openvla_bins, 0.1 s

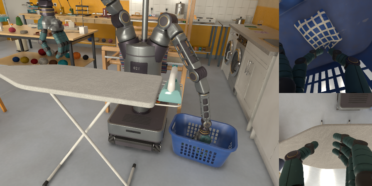R -565 -270 1261, -2 89 46, 97 13 -20, 60, tips 0 -45 232, 37 42 235, 0 43 235, -37 43 235. L 569 560 1780, -1 89 46, 68 34 -65, 19, tips 0 27 233, 37 -164 207, 0 -21 234, -37 -164 207. Camera 1340, 3 -89 -46

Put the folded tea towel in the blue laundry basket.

128 128 128 128 128 128 75 128 128 128 128 128 128 128 128 128 128 128 128 128 128 128 128 128 128 22 128 128 128 128 128 128 128 128 128 128 128 128
